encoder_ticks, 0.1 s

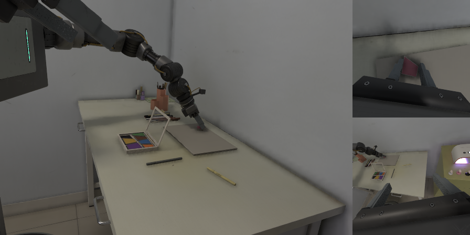R joints 98 78 -59 116 -66 21 -82, 502 -363 417, 57 60 -56, 73 -69 -1, 110. L joints 88 45 -119 73 -32 -14 -55, 710 442 33, 58 6 -82, 10 -99 0, 41. Torso joints 668. Camera 652 -715 420, -5 95 -30, 100 7 6
3163,2941,1381,3373,1297,2290,1116,110,3054,2556,690,2881,1687,1893,1423,41,668

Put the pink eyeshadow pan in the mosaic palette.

3163,2941,1381,3373,1297,2290,1116,110,3060,2559,691,2887,1681,1892,1424,36,668
